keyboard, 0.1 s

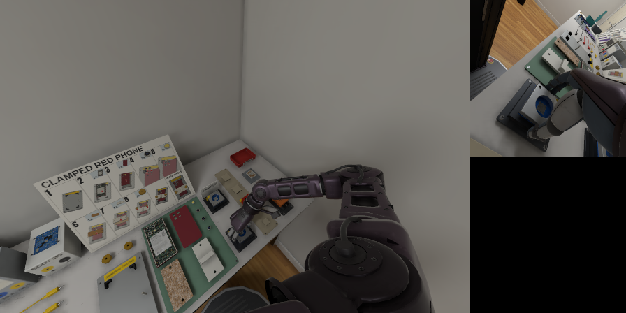R 24 624 228, 0 100 0, -79 0 -61, 67, tips 12 0 104, 20 78 105, 6 79 106, -8 34 55, -18 33 49. Base. Head -28 44. Camera 657, 0 70 72, 100 0 0

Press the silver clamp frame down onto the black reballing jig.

> r5 x1 little 0 1 1
